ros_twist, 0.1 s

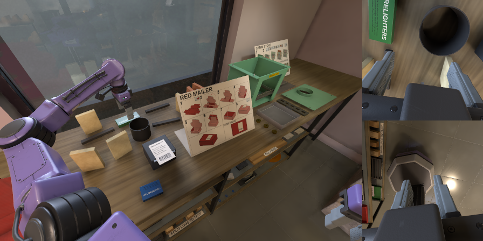R 408 -190 992, 0 0 -100, 0 -100 0, 36. L 426 602 944, 2 5 -100, -24 -97 -5, 87. Base. Head 36 42. Camera 118 50 1401, 60 44 -67, 59 -81 0

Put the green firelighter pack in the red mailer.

right_twist: {linear: {x: 0.000, y: 0.000, z: 0.000}, angular: {x: 0.00, y: 0.00, z: 0.00}}
right_gripper: {position: 0.036}
left_twist: {linear: {x: 0.011, y: 0.238, z: -0.030}, angular: {x: 0.02, y: 0.00, z: -0.14}}
left_gripper: {position: 0.087}
cmd_vel: {linear: {x: 0.000, y: 0.000}, angular: {z: 0.00}}
head: {pan: 0.00, tilt: 0.00}
